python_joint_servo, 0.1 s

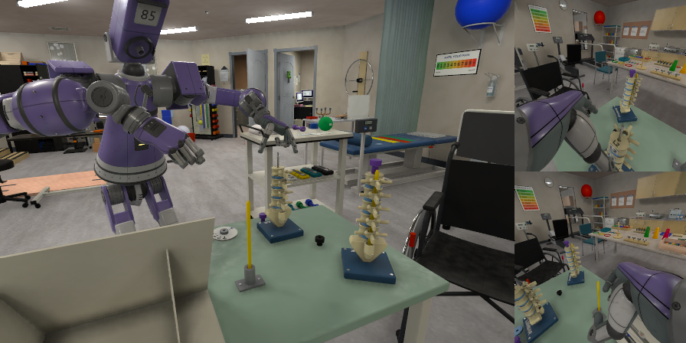R joints 95 50 -73 106 72 -50 61, 543 -59 312, -8 56 -82, 99 14 0, 26, tips 16 19 106, 16 76 108, 6 44 74, -10 40 66. L joints 44 81 -29 130 39 -61 110, 485 296 280, 39 -43 -82, -74 -67 0, 72, tips 15 13 123, 15 -105 123, 6 -44 74, -10 -40 66. Torso joints 473. Base. Camera 1121 -370 473, -72 64 -28, 67 74 -2
right.servo_j([1.662, 0.866, -1.272, 1.855, 1.265, -0.864, 1.068])
right.gripper.move(0.026)
right.move_thumb(0.016, 0.019, 0.106)
right.move_index(0.016, 0.076, 0.108)
right.move_middle(0.006, 0.044, 0.074)
right.move_ring(-0.010, 0.040, 0.066)
left.servo_j([0.763, 1.414, -0.515, 2.276, 0.674, -1.063, 1.915])
left.gripper.move(0.072)
left.move_thumb(0.015, 0.013, 0.123)
left.move_index(0.015, -0.105, 0.123)
left.move_middle(0.006, -0.044, 0.074)
left.move_ring(-0.010, -0.040, 0.066)
torso.move(0.473)
base.move(0.000, 0.000, 0.000)

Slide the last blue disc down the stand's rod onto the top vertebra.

right.move_thumb(0.016, 0.018, 0.107)
right.move_index(0.016, 0.075, 0.108)
right.move_ring(-0.010, 0.040, 0.065)
left.servo_j([0.774, 1.428, -0.503, 2.284, 0.701, -1.070, 1.910])
left.gripper.move(0.064)
left.move_thumb(0.015, 0.005, 0.125)
left.move_index(0.015, -0.095, 0.125)
left.move_middle(0.006, -0.044, 0.073)
left.move_ring(-0.010, -0.040, 0.065)
